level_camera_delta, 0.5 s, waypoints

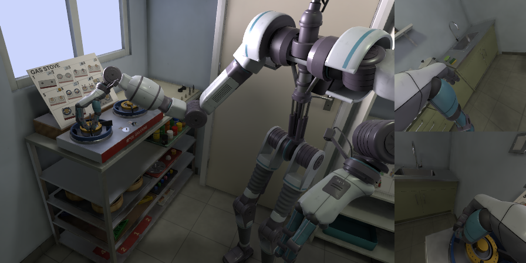R -435 608 1034, 10 93 -36, -90 -6 -42, 1, tips 21 47 153, 29 69 154, 6 67 154. L 267 463 377, 0 100 0, 82 0 58, 119, tips 22 14 152, 30 -130 154, 6 -130 154. Base. Camera 755, 4 50 86, 100 -7 0

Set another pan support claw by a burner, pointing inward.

R500511500500499500499t501519493i500489495m500491495 L500500500 B500500500
